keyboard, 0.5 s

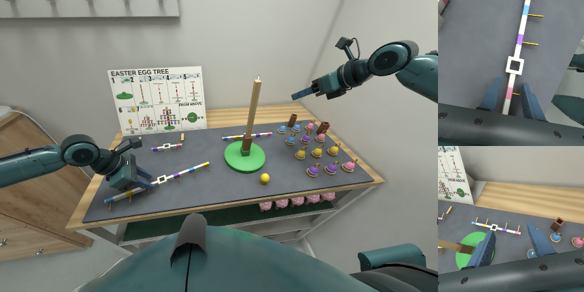R 285 223 485, -41 66 63, 83 0 55, 56. L -238 431 271, 39 91 17, 43 -1 -90, 34. Base. Camera 1339, 0 70 72, 100 0 0

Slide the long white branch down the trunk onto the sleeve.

L> d7 f15 w3
